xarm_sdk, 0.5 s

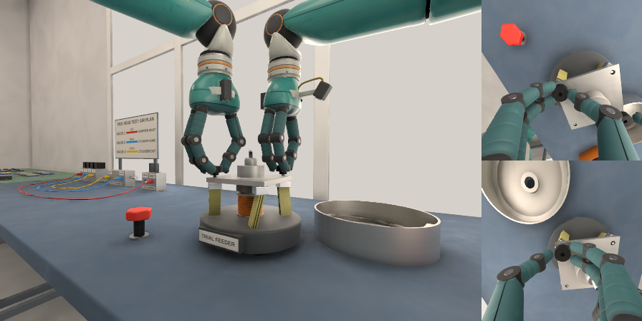R 587 -29 133, 0 0 -100, -85 52 0, 25, tips 0 -22 145, 12 21 147, -12 20 146. L 549 89 130, 0 -1 -100, 64 -77 0, 15, tips 0 16 145, 12 -17 146, -12 -15 146. Base. Camera 187 9 144, 99 10 -2, 10 -99 0
right.set_servo_cartesian([586.7, -28.6, 133.2, 179.9, -0.2, -121.5])
right.set_gripper_position(170)
right.move_thumb(0.0, -21.9, 145.4)
right.move_index(11.5, 20.6, 146.5)
right.move_middle(-11.5, 20.3, 146.1)
left.set_servo_cartesian([549.2, 88.9, 130.2, 179.8, 0.4, 40.1])
left.set_gripper_position(102)
left.move_thumb(0.0, 16.3, 144.9)
left.move_index(11.5, -16.8, 145.7)
left.move_middle(-11.5, -15.1, 146.1)
base.move(0.0, 0.0, 0.0)

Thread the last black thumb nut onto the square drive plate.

right.set_servo_cartesian([587.3, -26.4, 131.0, 180.4, -0.3, -57.9])
right.set_gripper_position(111)
right.move_thumb(0.0, -17.2, 145.4)
right.move_index(11.5, 17.0, 146.5)
right.move_middle(-11.5, 16.6, 146.2)
left.set_servo_cartesian([548.6, 89.2, 130.2, 179.9, 0.0, -24.2])
left.set_gripper_position(92)
left.move_thumb(0.0, 17.6, 145.1)
left.move_index(11.5, -17.7, 145.7)
left.move_middle(-11.5, -15.9, 146.1)
base.move(0.1, 0.0, 0.0)
